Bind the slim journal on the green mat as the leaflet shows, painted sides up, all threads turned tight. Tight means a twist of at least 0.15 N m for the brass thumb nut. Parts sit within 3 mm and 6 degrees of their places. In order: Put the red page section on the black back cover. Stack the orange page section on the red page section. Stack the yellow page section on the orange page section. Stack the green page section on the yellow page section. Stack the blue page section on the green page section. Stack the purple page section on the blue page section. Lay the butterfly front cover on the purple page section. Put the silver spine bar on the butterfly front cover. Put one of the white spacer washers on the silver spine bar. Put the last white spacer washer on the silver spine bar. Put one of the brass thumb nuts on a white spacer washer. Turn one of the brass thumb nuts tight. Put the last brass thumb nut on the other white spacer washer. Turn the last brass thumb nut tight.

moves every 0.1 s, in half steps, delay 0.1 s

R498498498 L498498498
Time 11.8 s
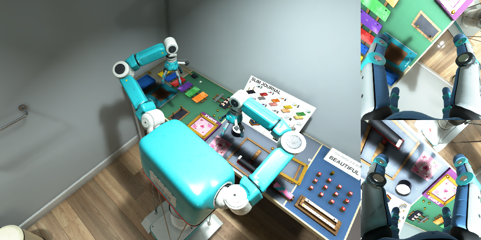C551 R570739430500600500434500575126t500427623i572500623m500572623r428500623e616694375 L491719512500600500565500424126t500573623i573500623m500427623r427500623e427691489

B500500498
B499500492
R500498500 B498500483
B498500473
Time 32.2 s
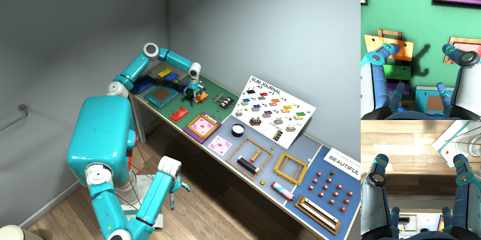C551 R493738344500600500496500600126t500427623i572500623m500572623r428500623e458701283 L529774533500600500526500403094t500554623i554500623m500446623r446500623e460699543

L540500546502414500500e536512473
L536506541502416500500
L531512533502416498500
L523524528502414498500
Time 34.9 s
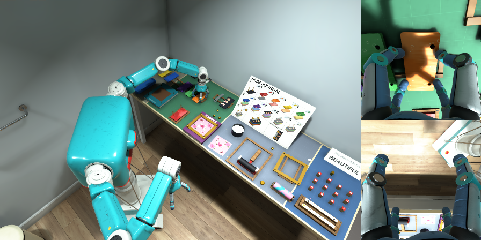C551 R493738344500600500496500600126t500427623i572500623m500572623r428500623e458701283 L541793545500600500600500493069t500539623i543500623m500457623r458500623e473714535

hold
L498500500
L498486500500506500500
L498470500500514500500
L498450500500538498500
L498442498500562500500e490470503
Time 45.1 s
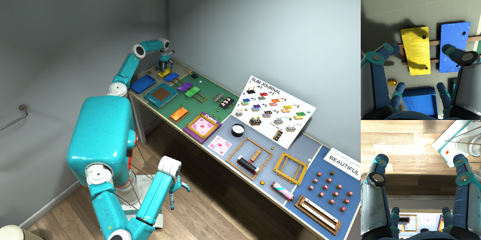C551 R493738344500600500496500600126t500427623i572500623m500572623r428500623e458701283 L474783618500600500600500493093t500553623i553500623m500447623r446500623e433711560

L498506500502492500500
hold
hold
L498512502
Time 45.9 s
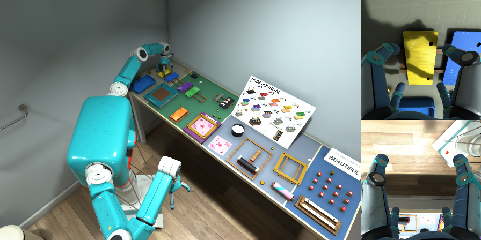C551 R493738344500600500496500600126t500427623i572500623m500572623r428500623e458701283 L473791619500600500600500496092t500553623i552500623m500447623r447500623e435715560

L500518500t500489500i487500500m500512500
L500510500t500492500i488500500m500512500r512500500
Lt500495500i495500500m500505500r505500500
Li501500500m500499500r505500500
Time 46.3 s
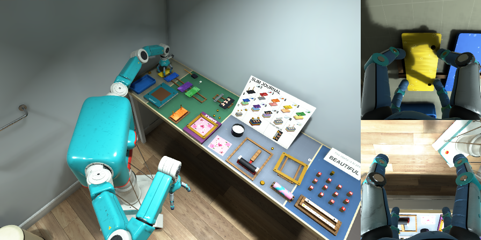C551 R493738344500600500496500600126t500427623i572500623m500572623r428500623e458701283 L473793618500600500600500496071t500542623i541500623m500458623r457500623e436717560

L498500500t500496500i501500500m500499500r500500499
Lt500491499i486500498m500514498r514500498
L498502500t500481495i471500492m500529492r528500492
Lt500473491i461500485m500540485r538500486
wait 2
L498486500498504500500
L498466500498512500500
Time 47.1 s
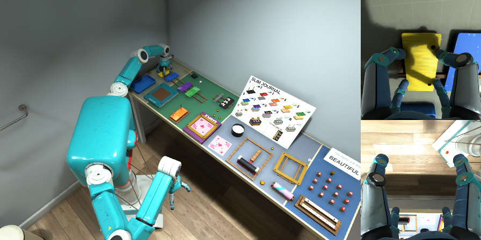C551 R493738344500600500496500600126t500427623i572500623m500572623r428500623e458701283 L473793618500600500600500496070t500541623i542500623m500457623r458500623e436717560

L498440500500532500500
L499424494500554500500
L504428476500572500500
L510446453498578500500
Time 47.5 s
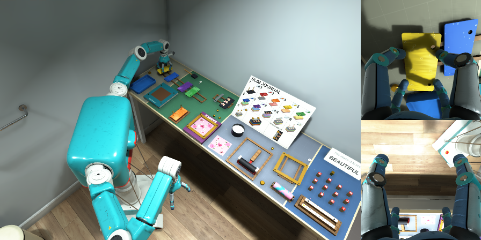C551 R493738344500600500496500600126t500427623i572500623m500572623r428500623e458701283 L473780618500600500594500467070t500541623i542500623m500457623r458500623e430709560

L513468426498580500500
L518486408500578500500
L521496400500576498500
L523500397498576498500
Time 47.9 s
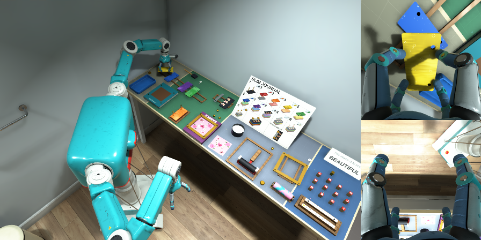C551 R493738344500600500496500600126t500427623i572500623m500572623r428500623e458701283 L477775601500600501559501419070t500541623i542500623m500457623r458500623e417703561

L523502397498578500500
L521500398498576500500
L519500398498576500500
L521500400498576500500
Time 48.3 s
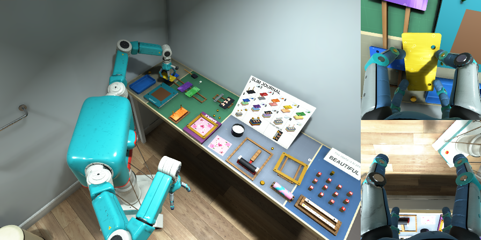C551 R493738344500600500496500600126t500427623i572500623m500572623r428500623e458701283 L481775579501600500505500400070t500541623i542500623m500457623r458500623e413702560

L521500398498578500500
L521500398500576500500
L521500400500576500500
L521500400498576500500
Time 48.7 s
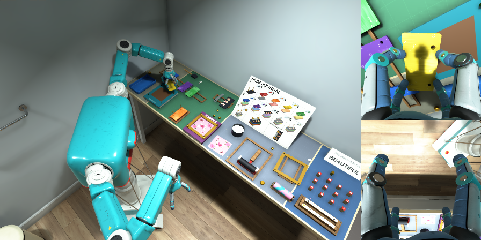C551 R493738344500600500496500600126t500427623i572500623m500572623r428500623e458701283 L486776557501600501449501414070t500541623i542500623m500457623r458500623e416702560

L521500400498576500500
L521500400500578500500e551490491
L519500400500578500500
L519498404500574500500
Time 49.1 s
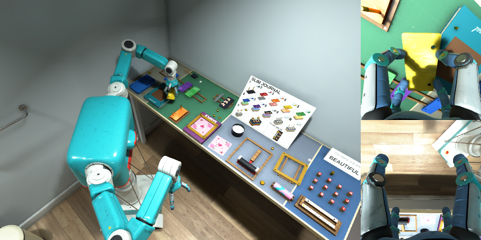C551 R493738344500600500496500600126t500427623i572500623m500572623r428500623e458701283 L491776535500600501410501457070t500541623i542500623m500457623r458500623e427700559

L515500422498560500500
L511500445498542500500
L505498469500522500500
hold
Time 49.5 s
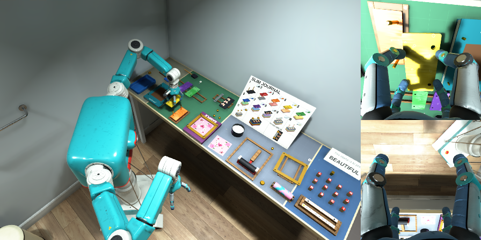C551 R493738344500600500496500600126t500427623i572500623m500572623r428500623e458701283 L494777519500600500400500496070t500541623i542500623m500457623r458500623e435700556

hold
L498496502498500500500
hold
L498498500
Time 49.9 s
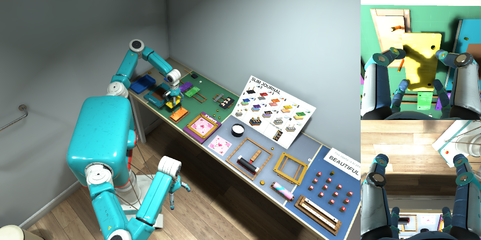C551 R493738344500600500496500600126t500427623i572500623m500572623r428500623e458701283 L494776519500600500400500497070t500541623i542500623m500457623r458500623e435700556

hold
hold
L508496481
L519496462
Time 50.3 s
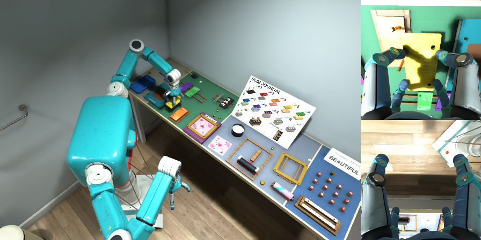C551 R493738344500600500496500600126t500427623i572500623m500572623r428500623e458701283 L494777518500600499400500497070t500541623i542500623m500457623r458500623e437700556

L524496452
L524496452
L522498454
L520500458e542492476
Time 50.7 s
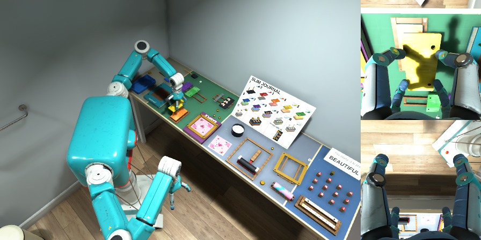C551 R493738344500600500496500600126t500427623i572500623m500572623r428500623e458701283 L499776507500600500400500497070t500541623i542500623m500457623r458500623e447699552

L512504475
L503506490
L498508500
L498506500
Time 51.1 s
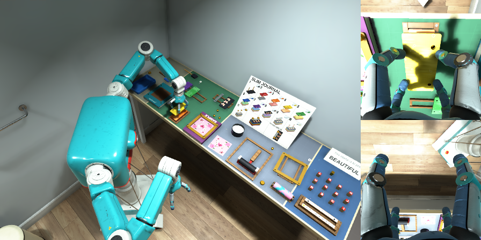C551 R493738344500600500496500600126t500427623i572500623m500572623r428500623e458701283 L501778504500600499400500497070t500541623i542500623m500457623r458500623e450699550

L500504500
L500504500
L498502500
hold
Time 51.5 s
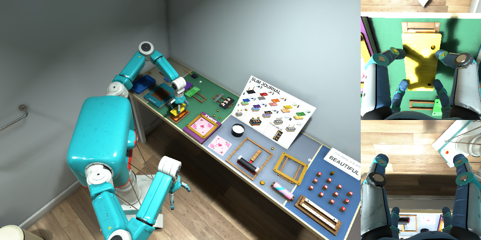C551 R493738344500600500496500600126t500427623i572500623m500572623r428500623e458701283 L501780504500600499400500497070t500541623i542500623m500457623r458500623e451699550

L498498500
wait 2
L500502502
L502508504
L498506500502498500500
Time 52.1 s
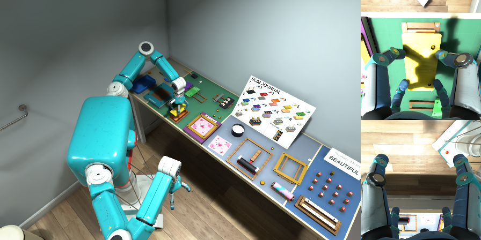C551 R493738344500600500496500600126t500427623i572500623m500572623r428500623e458701283 L501780504500600499400500497070t500541623i542500623m500457623r458500623e451700550

L494502499
L498500496500502500500
L502498498
L500498502
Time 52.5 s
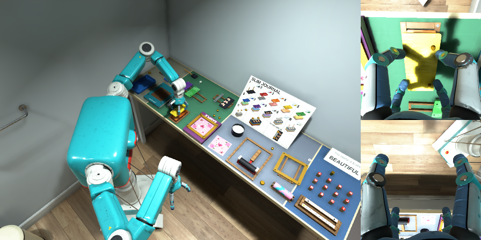C551 R493738344500600500496500600126t500427623i572500623m500572623r428500623e458701283 L501782503500600500400500497070t500541623i542500623m500457623r458500623e452700549

L496498504500498500500
L496500500
L497500494500500500500
L498500496
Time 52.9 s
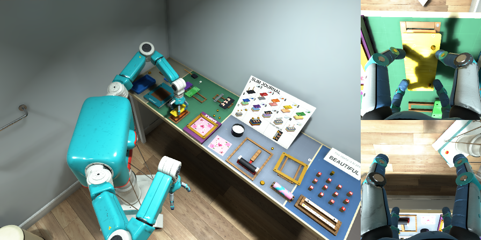C551 R493738344500600500496500600126t500427623i572500623m500572623r428500623e458701283 L501782504500600500400500497070t500541623i542500623m500457623r458500623e452700549

L500500502
hold
hold
hold
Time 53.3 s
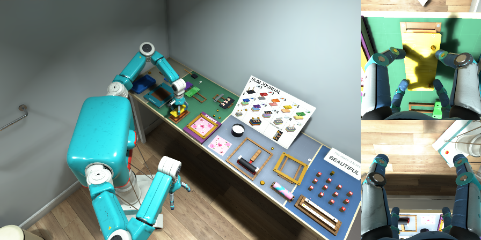C551 R493738344500600500496500600126t500427623i572500623m500572623r428500623e458701283 L501782504500600500400500497070t500541623i542500623m500457623r458500623e452701549

L498510500
L498524500
L498532500
L498530500
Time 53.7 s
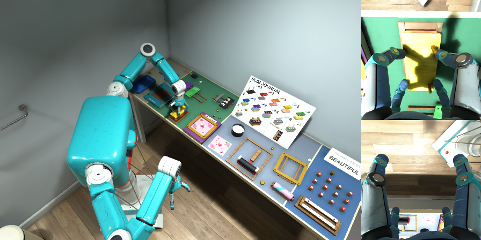C551 R493738344500600500496500600126t500427623i572500623m500572623r428500623e458701283 L501787504500600500400500497070t500541623i542500623m500457623r458500623e453702549

L498522500
L498512500
L498504500
hold
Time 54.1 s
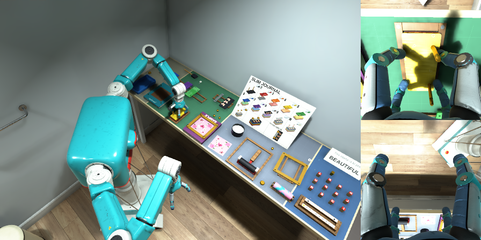C551 R493738344500600500496500600126t500427623i572500623m500572623r428500623e458701283 L501791504500600500400500497070t500541623i542500623m500457623r458500623e454704549

L498500500
hold
Lt500474491m500539485
Lt500482496i471500492m500529492r528500493
L500498500t500499499i493500499m500508499r507500499
L500496500t500511500i509500500m500491500r491500500
Lt500514500i512500500m500489500r488500500
L498494500i514500500m500487500r487500500
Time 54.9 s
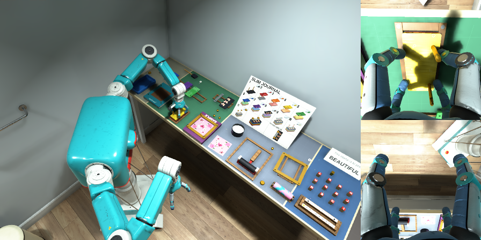C551 R493738344500600500496500600126t500427623i572500623m500572623r428500623e458701283 L501791504500600500400500497083t500549623i547500624m500452624r453500623e454704549

L498490500t500505500i507500500m500494500r494500500
L498468500i502500500
L500446500500498500500t500499500
L503428508500490500500
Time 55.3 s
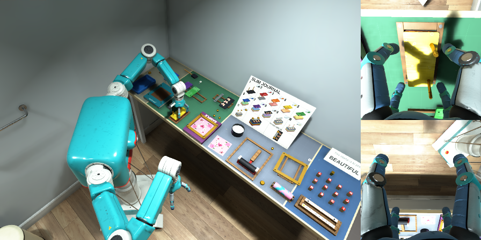C551 R493738344500600500496500600126t500427623i572500623m500572623r428500623e458701283 L501784504500600500400500496094t500554623i554500623m500446624r446500623e452702550

L508426519500476500500e474470504
L515450537500452498500
L521480550500430500500
L526496560500418500500
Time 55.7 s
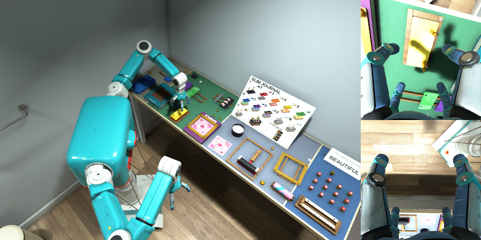C551 R493738344500600500496500600126t500427623i572500623m500572623r428500623e458701283 L505774511500600500407500463093t500553623i554500623m500446624r446500623e447698551

L528498562500416500500
L526498562502416500500e496500502
L526498562502416500500e500498500
L528498562500418500500e500500500
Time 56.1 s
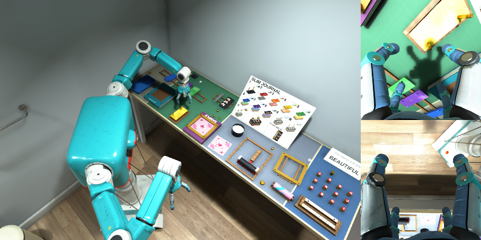C551 R493738344500600500496500600126t500427623i572500623m500572623r428500623e458701283 L511774524500600500447500415093t500553623i554500623m500446624r446500623e446699552

L526498562500418500500e502504500
L526496562502416500500e508504497
L526496560502418500500e512504495
L526498562502416498500e516506495
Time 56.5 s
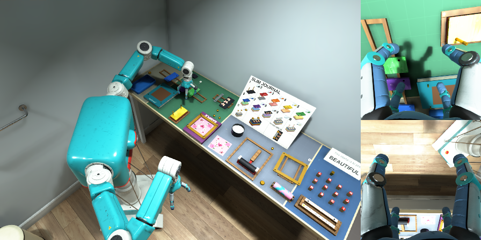C551 R493738344500600500496500600126t500427623i572500623m500572623r428500623e458701283 L517774538500600500507500400093t500553623i554500623m500446624r446500623e448700551

L528498562502418498500
L526498562500418500500
L524500560500418500500
L523504554502418498500
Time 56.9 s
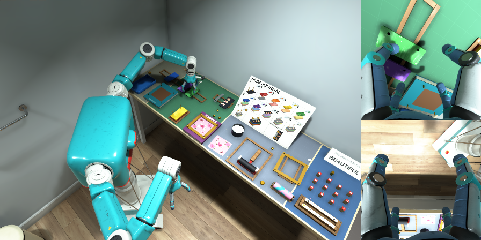C551 R493738344500600500496500600126t500427623i572500623m500572623r428500623e458701283 L523774551500600499564500423093t500553623i554500623m500446624r446500623e452702549

L521514548502416498500
L515526535502418500500
L510534523502422500500e523514488
L505534514500434498500e517510490
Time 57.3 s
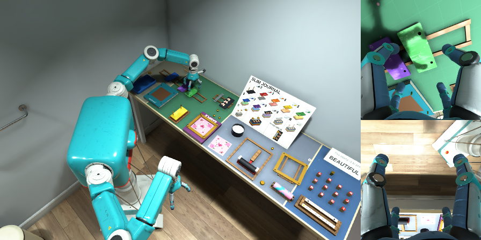C551 R493738344500600500496500600126t500427623i572500623m500572623r428500623e458701283 L527780559500600500596500474093t500553623i554500623m500446624r446500623e458706547

L501528506500452498500e508508495
L498516500500474500500e506510499
hold
hold
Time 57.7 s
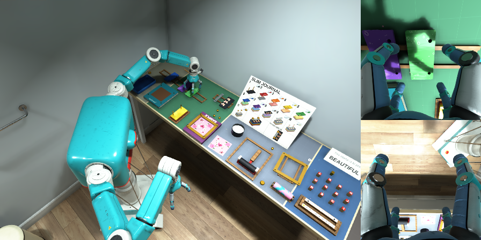C551 R493738344500600500496500600126t500427623i572500623m500572623r428500623e458701283 L527784560500600500600500497093t500553623i554500623m500446624r446500623e459707547

hold
L498512498500498500500
L500526498500496500500
L500528498500496500500
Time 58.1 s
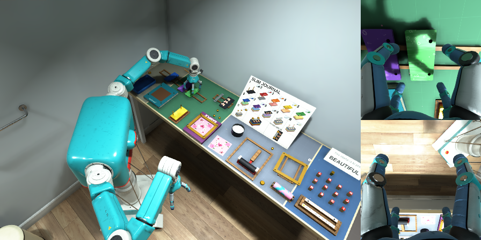C551 R493738344500600500496500600126t500427623i572500623m500572623r428500623e458701283 L527788560500600500600500498093t500553623i554500623m500446624r446500623e460709546

L500522498t500496500i497500500m500503500r504500500
L500520498t500489500i489500500m500511500r511500500
L500518500t500489500i489500500r511500500
L498510500t500492500i489500500m500511500r512500500
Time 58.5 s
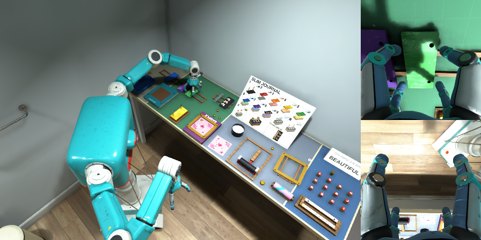C551 R493738344500600500496500600126t500427623i572500623m500572623r428500623e458701283 L527793559500600500600500499077t500544623i546500624m500454624r454500623e461712546

Lt500496500i490500500m500510500r510500500
Lt500496500i495500500m500505500r505500500
Lt500495500i501500500m500500499r501500500
L500500500t500495500
L500502500t500495499i491500498m500509498r508500498
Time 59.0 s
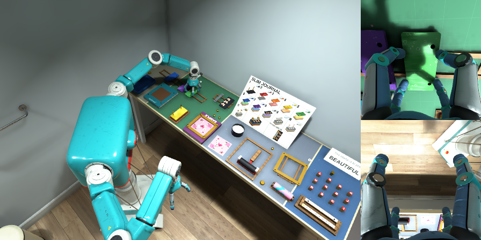C551 R493738344500600500496500600126t500427623i572500623m500572623r428500623e458701283 L528793559500600500600500499070t500539623i544500624m500456623r458500624e461712546

L498502500t500485496i476500494m500524495r523500494
Lt500476492i463500487m500537488r535500487
Lt500473491i460500485m500540485r538500485
hold
L498498500
L498484500500504500500
L498468500500514500500
L498448500500538500500
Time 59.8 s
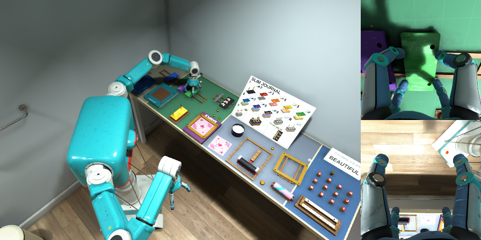C551 R494738344500600500496500600126t500427623i572500623m500572623r428500623e458701283 L528791559500600500600500496069t500539623i543500623m500457623r459500623e460710546

L498438498500564500500
L497438492500580500500
L493446485500584500500
L489460469500586500500e482476506
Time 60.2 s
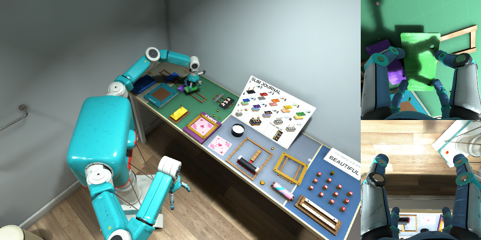C551 R493738344500600500496500600126t500427623i572500623m500572623r428500623e458701283 L527779558500600500586500450069t500539623i543500623m500457623r459500623e457705548

L484472455500586500500e480476506
L479484442500586502500
L476494432498588502500
L475500428498588500500
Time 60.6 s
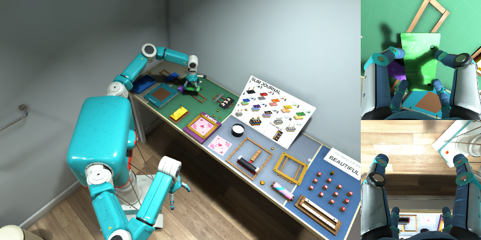C551 R493738344500600500496500600126t500427623i572500623m500572623r428500623e458701283 L523775548500600501539501408069t500539623i543500623m500457623r459500623e452702549

L477502428498586500500
L475500430500586500500
L475500430500586500500e498490498
L475500428500588502500
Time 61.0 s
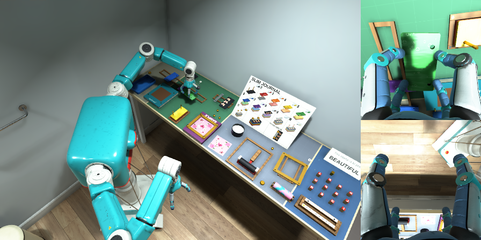C551 R493738344500600500496500600126t500427623i572500623m500572623r428500623e458701283 L518775533501600501474501403069t500539623i543500623m500457623r459500623e450700550

L477500428500586502500
L477502430498586502500
L476502432498586500500
L475500430498586500500
